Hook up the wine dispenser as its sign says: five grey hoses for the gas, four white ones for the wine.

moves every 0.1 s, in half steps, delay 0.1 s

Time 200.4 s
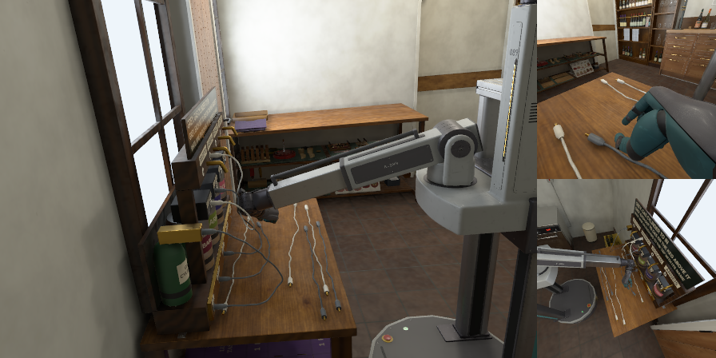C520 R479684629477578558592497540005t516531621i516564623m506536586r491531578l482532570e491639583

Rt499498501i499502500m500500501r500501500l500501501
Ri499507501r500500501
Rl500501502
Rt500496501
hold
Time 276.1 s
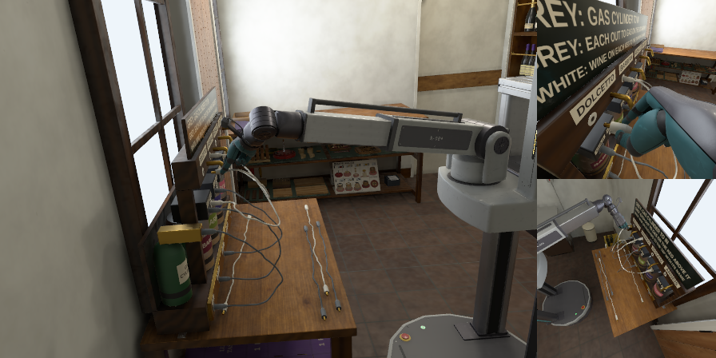C520 R458594532442581498497500600000t517536622i516562622m507533570r492529564l483531556e515559513

hold
R489500502500506503500
R480498499500512506500
R479498497501512507500
R480498499501510507500
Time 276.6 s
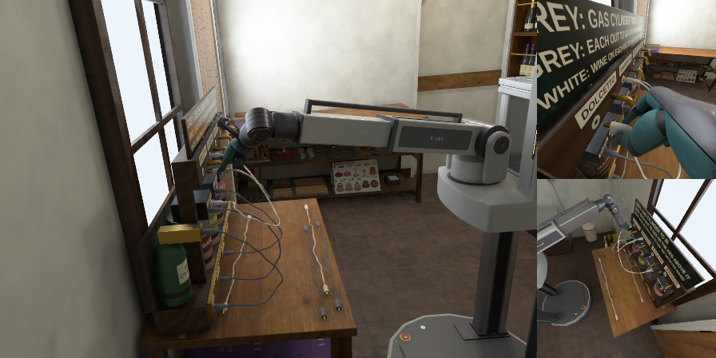C520 R455593531440580501502500600000t517536622i516562622m507533570r492529564l483531556e512560511

R487498501
hold
hold
R496500501
R490500501
R489500502
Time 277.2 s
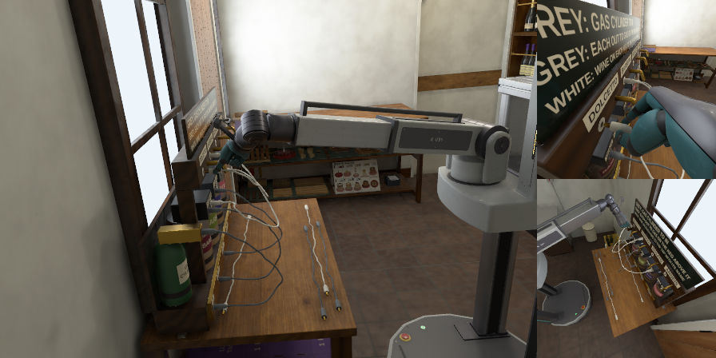C520 R453593531438578504506500600000t517536622i516562622m507533570r492529564l483531556e509560509

R491500502
R494500502
Rt500509497i501490498
Rt501511496i502488497
Rt501513495i502486496
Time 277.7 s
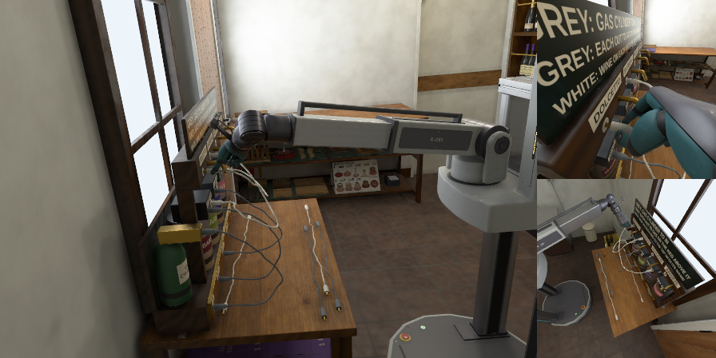C520 R451593531438578504506500600000t516536621i516563622m507533570r492529564l483531556e507560509

Rt502517493i503481494m500500501
Rt503526488i505472490l501500501
R497498500t504529485i506470488
Ri506470488
Rm500500499
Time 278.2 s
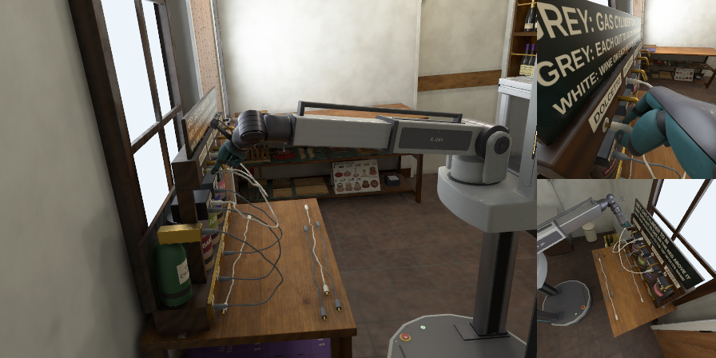C520 R451593531438578504506500600000t516537621i516562622m507533571r492529564l483531556e507560509

Ri506469487
R496502501
R493502501
R487500501
R483500499
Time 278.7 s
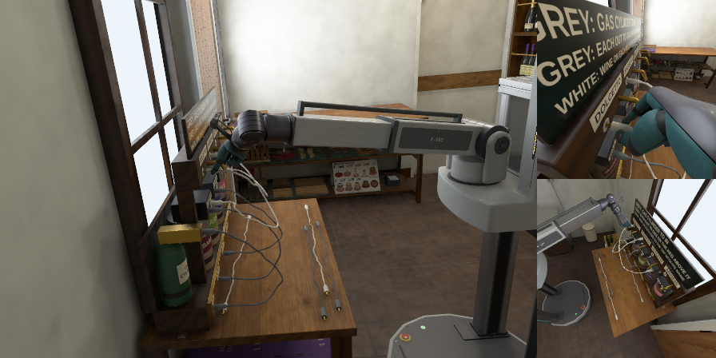C520 R451593531438578504506500600000t516538621i516562622m507533570r493529564l483531556e507560509

R482502497
hold
hold
hold
hold
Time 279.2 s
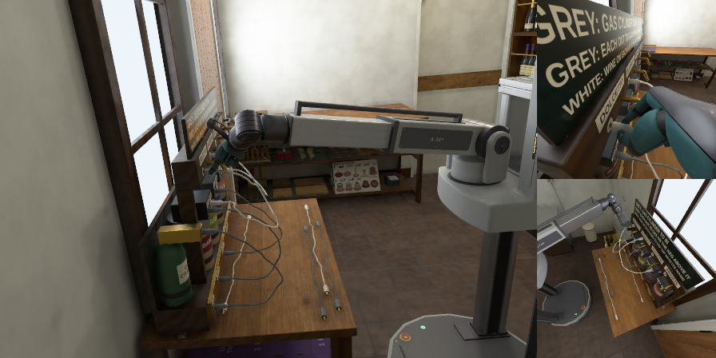C520 R449593530438578504506500600000t514538621i516562622m507533570r493529564l483531556e505560508

R494502500t504518492i503479493
R497502503500500500500t501504498i501495499r500500499l500500501
R498502501t500499500i500501500r500500501l501500500
R500500503r499500500l501500500
R503500503t500499500r500500499l501500500
R505500503i500500501r500500499l499500500
R511502504499492498500t500497500i500503501l499500500
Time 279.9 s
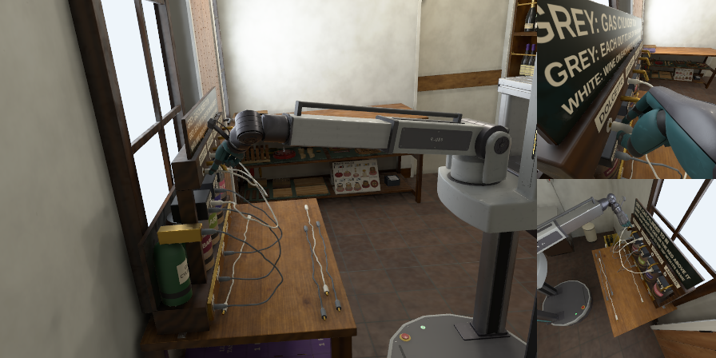C520 R450593530438578504506500600000t515536621i515565622m507533570r492529565l484531556e506560508

R518504503499482498500t500490500i499507501m500500505r500500503l500499504
R522506504500478500500m500501506r499500503l500500505
R521506506500480500500i499503500m499502512r499501509l500500507
R511504504499488498500t500497501i500499500m499501506l500501510
Rl500501508
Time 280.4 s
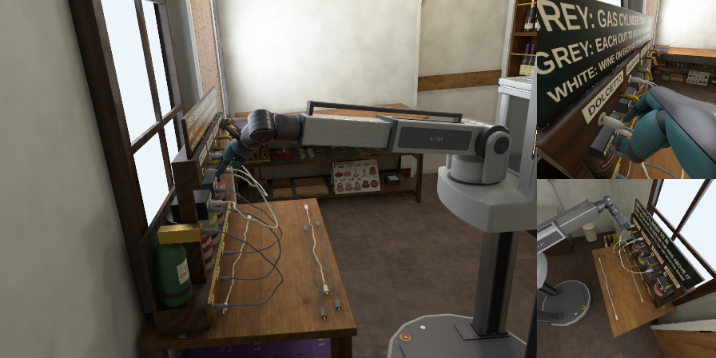C520 R455594530438579495492500600010t515527621i515571623m507533576r492529569l482531560e514561513

Rm500501503r500501503
Rr500501503
R501500502t500503500i500496500m500502507r500501503l500501504
Rt501506500i501493499m500502505l500501503
hold
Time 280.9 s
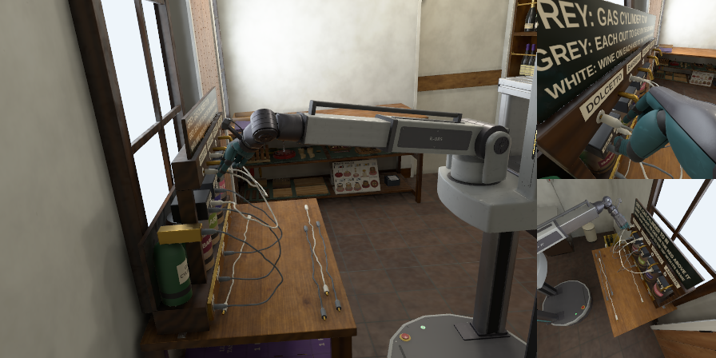C520 R455594530439579494490500600009t515527622i515567623m506535585r492531577l482532569e515561514

Rt500505500
Rt500505500i500501500
Rt500505500
Rt500505500
Rt500505500
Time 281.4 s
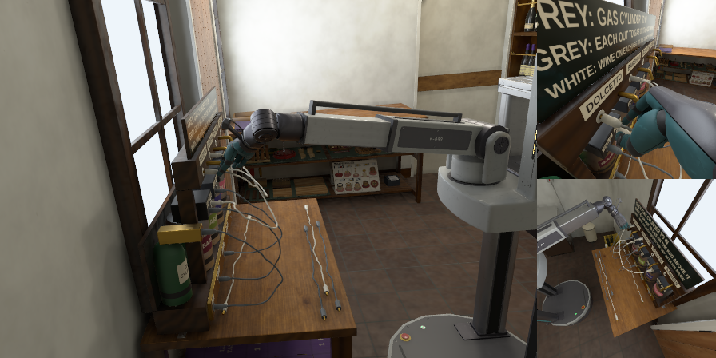C520 R455594530439579494490500600000t515535622i516564622m506536587r492531578l482532570e515561514

Rt500505500i500501501
Rt500505500i499506501
Rt499505500
Rt500502499i500499500
Rt500505497i501493499m500498497r500499497l501500498
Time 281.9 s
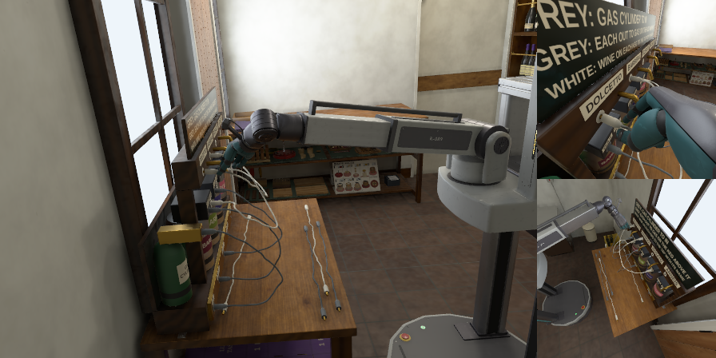C520 R455594530439579494490500600000t515540623i515569623m506537587r492531578l482532570e515561514

Rt499504499i500495500m500499500r499500500l500500501
Rt499504500i500496500l500500501
Rt499502500i500499500
Rt499503499i500497499
Ri501495499
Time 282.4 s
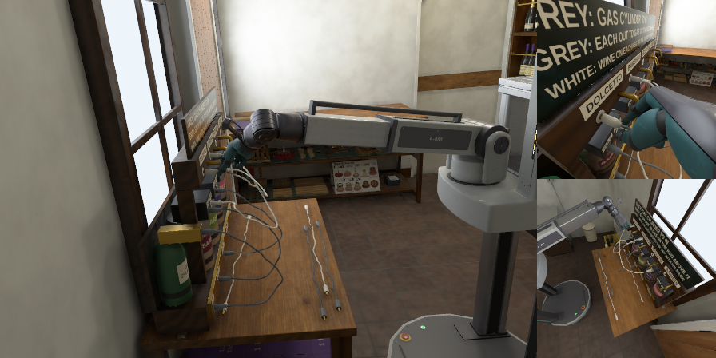C520 R455594530439579494490500600000t515540623i516562622m506537587r491531578l481532570e515561514

Ri500497499
Rt500503499i500504501m500499499r500500499
Rt500509496i500499500m500498497r501499497l501500498
Rt502517492i502490497m500498496r501499496l502499496
Rt503525487i504478493m500498496r500499496
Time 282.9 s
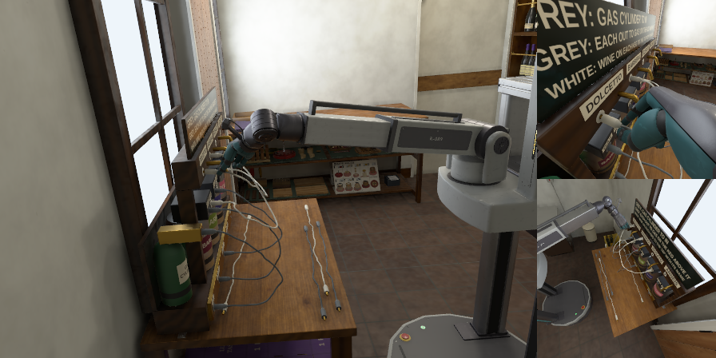C520 R455594530439579494490500600000t516542622i516562622m506537586r491531577l482532569e515561514

Rt502522490i503482494m500498496r500499496l502499496
Rt501516493i501488496m500498496r500499496l502500496
Rt500519491i500485495m501498496r500499496l501500496
Rt500516493i501487496m501498496r500499496l501499496
Rt500510496i501494498m501498496r500499496l500500497
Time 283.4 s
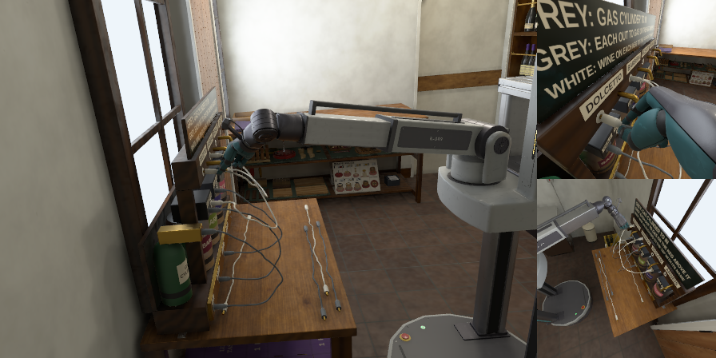C520 R455594530439579494490500600000t516545621i516560622m506536583r492529572l484531562e515561514

Rt500507498i500497500r500500496l500500499
Rr500501498l500501502
R496498501t500508497i501495499r500501500
R491496502t500510496i501493498
R486498502t501512496i502491498r500500499
R479500500t501513495i502489497
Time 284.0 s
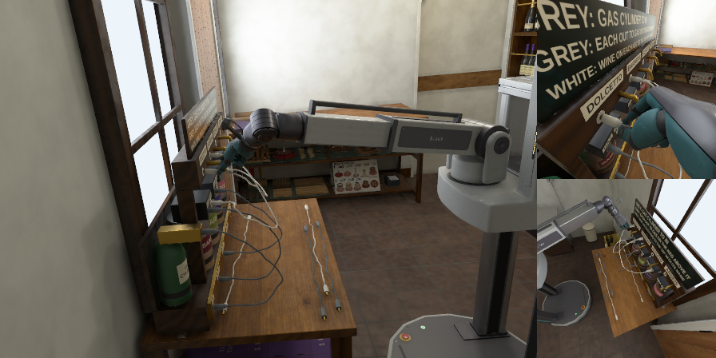C520 R455594530439579494490500600000t516544621i516562622m506536582r492530570l483531562e515561514

R473502500t501514494i502488497
R470504499t503516493i502486496
Rt504517493i503485496
Rt504520492i503483496m500498497r500500498
Rt504521491i503482495r500500497l501500500
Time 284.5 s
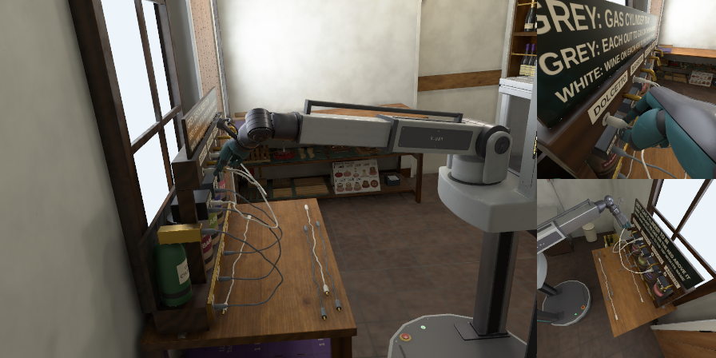C520 R452594530439579494491500600000t513543622i516563622m506537582r492530570l483531562e511561513

Rt504522490i503480494m501498496
Rt505523489m501499497
R490500501t504516493i502485496m501499498r499500499l500500502
R494500502t503499497i501497499m500499501r499500503
R497500503500500500500t502485500i499507501m500499501r499501507l499501508
